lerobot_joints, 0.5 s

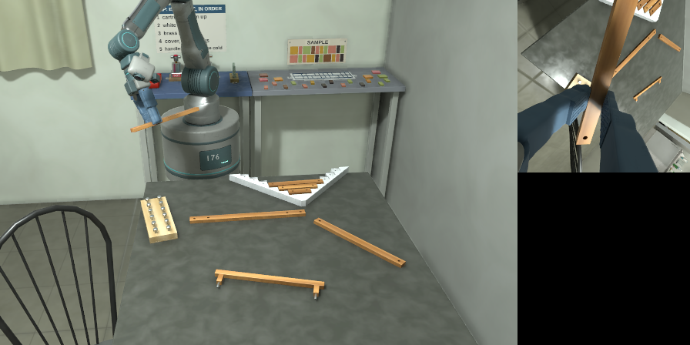R joints 50 14 103 37 55 8, 474 -338 1016, 51 15 -85, 83 18 53, 21. Torso joints 51. Base. Camera 1882 -752 1584, -77 43 -46, 48 87 0
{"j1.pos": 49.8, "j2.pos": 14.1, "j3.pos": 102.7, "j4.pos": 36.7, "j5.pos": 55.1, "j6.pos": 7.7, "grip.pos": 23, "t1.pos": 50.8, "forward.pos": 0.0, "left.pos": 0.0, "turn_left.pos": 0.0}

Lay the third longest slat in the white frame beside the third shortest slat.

{"j1.pos": 49.8, "j2.pos": 14.1, "j3.pos": 102.7, "j4.pos": 36.6, "j5.pos": 55.2, "j6.pos": 7.8, "grip.pos": 0, "t1.pos": 50.8, "forward.pos": 60.8, "left.pos": 151.7, "turn_left.pos": -7.4}
